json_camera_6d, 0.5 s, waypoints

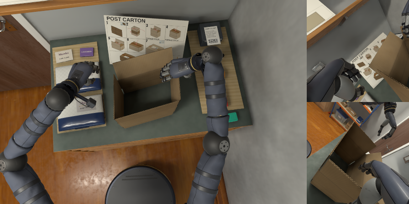R 100 -106 964, -1 13 99, -99 12 -3, 96, tips 15 -12 123, 21 106 124, 4 106 125, -13 106 121, -27 101 104. L -241 -108 903, 11 -2 99, -30 95 6, 18, tips 15 -30 124, 21 -65 125, 4 -62 125, -12 -63 122, -28 -65 109. Base. Camera 2034, 0 -23 -97
{"right": {"position": [0.100, -0.106, 0.964], "rotation": [0.125, 0.983, -0.131, -0.992, 0.122, -0.029], "gripper": 0.096, "thumb": [0.015, -0.012, 0.123], "index": [0.021, 0.106, 0.124], "middle": [0.004, 0.106, 0.125], "ring": [-0.013, 0.106, 0.121], "little": [-0.027, 0.101, 0.104]}, "left": {"position": [-0.241, -0.108, 0.903], "rotation": [0.947, 0.304, -0.102, -0.299, 0.953, 0.057], "gripper": 0.018, "thumb": [0.015, -0.030, 0.124], "index": [0.021, -0.065, 0.125], "middle": [0.004, -0.062, 0.125], "ring": [-0.012, -0.063, 0.122], "little": [-0.028, -0.065, 0.109]}, "base": [0.000, 0.000, 0.000]}

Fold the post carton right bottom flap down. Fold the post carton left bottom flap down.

{"right": {"position": [0.093, -0.105, 0.963], "rotation": [0.125, 0.984, -0.130, -0.992, 0.122, -0.029], "gripper": 0.096, "thumb": [0.015, -0.011, 0.123], "index": [0.021, 0.106, 0.124], "middle": [0.004, 0.106, 0.125], "ring": [-0.013, 0.106, 0.121], "little": [-0.028, 0.104, 0.102]}, "left": {"position": [-0.253, -0.015, 0.904], "rotation": [0.718, 0.676, -0.164, -0.642, 0.735, 0.219], "gripper": 0.003, "thumb": [0.015, -0.038, 0.123], "index": [0.021, -0.057, 0.125], "middle": [0.004, -0.058, 0.125], "ring": [-0.012, -0.058, 0.122], "little": [-0.028, -0.060, 0.109]}, "base": [0.000, 0.000, 0.000]}
